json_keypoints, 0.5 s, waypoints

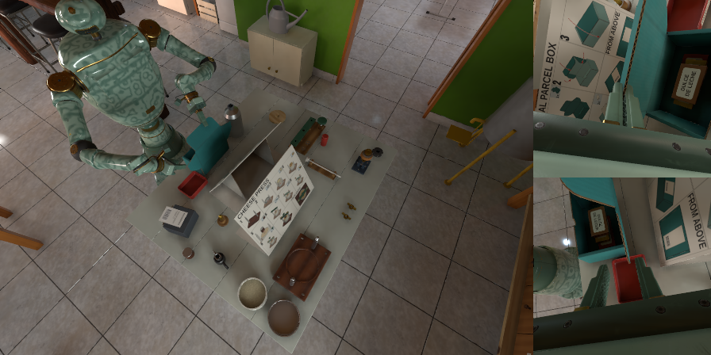R 587 -176 217, 0 62 -79, 100 2 1, 36. L 544 51 248, 70 -32 -64, -68 -3 -73, 2. Base. Camera 1301 -421 1156, -32 38 -87, 81 58 -4
{"right": {"points": [587.2, -250.1, 311.0, 558.5, -176.4, 216.4, 614.9, -175.2, 217.1]}, "left": {"points": [460.7, 90.2, 324.9, 536.8, 51.2, 240.1, 551.8, 51.8, 256.1]}, "base": [0.0, 0.0, 0.000]}

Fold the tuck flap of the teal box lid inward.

{"right": {"points": [588.1, -249.8, 310.6, 559.3, -176.2, 216.0, 615.7, -175.0, 216.7]}, "left": {"points": [430.6, 90.1, 270.4, 530.9, 50.7, 216.6, 538.9, 51.0, 235.0]}}
